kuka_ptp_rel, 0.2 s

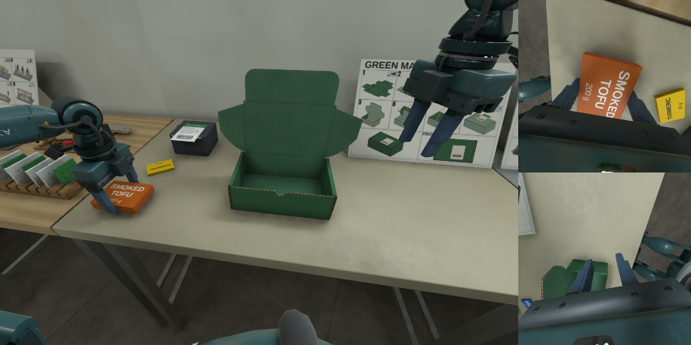R joints 136 38 -121 90 -55 91 -69, 466 -215 202, 0 1 -100, -93 -36 0, 40. L joints 121 72 -124 103 -82 83 -63, 423 400 22, -1 0 -100, 100 0 -1, 79. Torso joints 342. Base. Head 9 38. Camera 115 13 382, 77 12 -62, 15 -99 0

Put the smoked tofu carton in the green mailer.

R: PTP_REL {A1 -0.08, A2 -0.06, A3 -0.01, A4 -0.12, A5 0.00, A6 0.00, A7 -0.07}
L: PTP_REL {A1 1.90, A2 -1.27, A3 2.39, A4 0.23, A5 1.74, A6 3.30, A7 -0.92}
L: GRIP(69.6)
